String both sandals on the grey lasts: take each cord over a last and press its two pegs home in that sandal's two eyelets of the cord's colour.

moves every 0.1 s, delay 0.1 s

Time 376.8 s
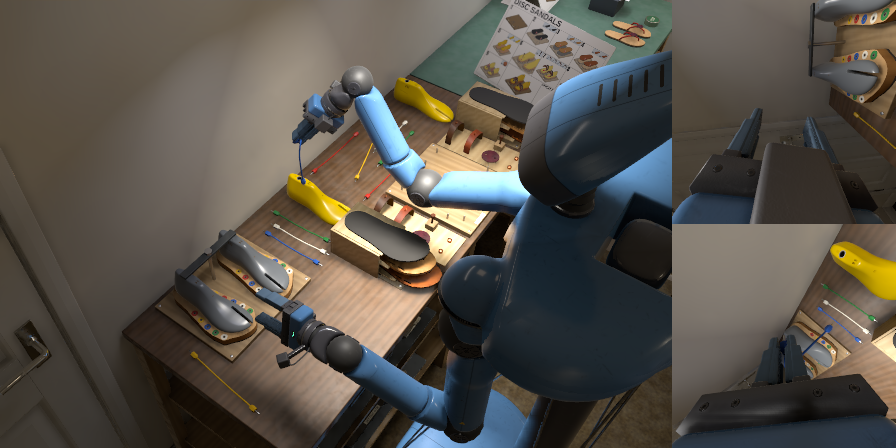C548 R476781570436577502577564507010e560797544 L459807459419509559492596474060e574846413

B500532500
B499523500
B499514500
B500506500
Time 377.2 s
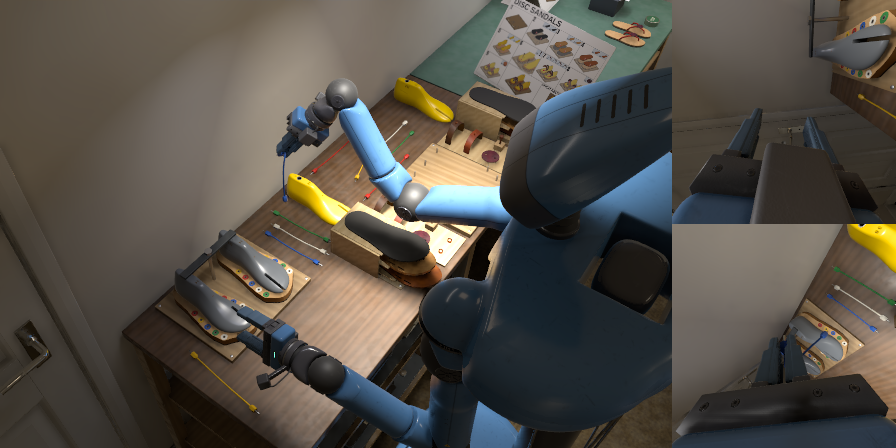C548 R468782559436577502577564507010e551797532 L451807449420509559492596474060e565846401

hold
hold
R500502501
hold
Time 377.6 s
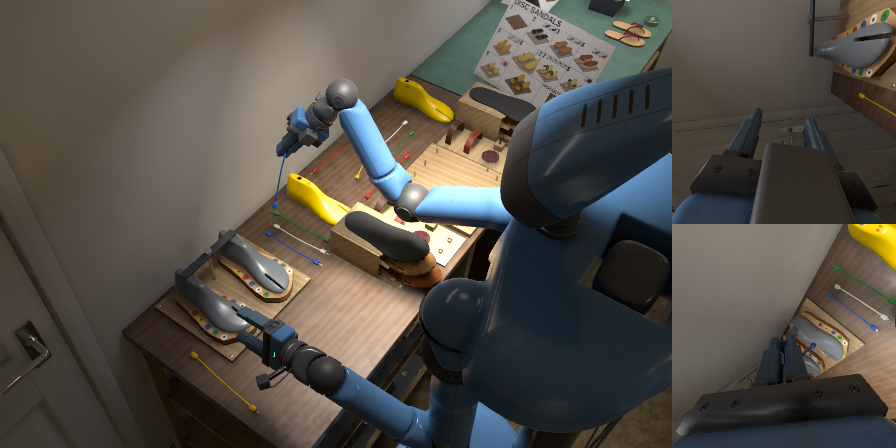C548 R469782560436577502577564507010e550797531 L452807449419509559492596474060e564846400

hold
hold
hold
hold
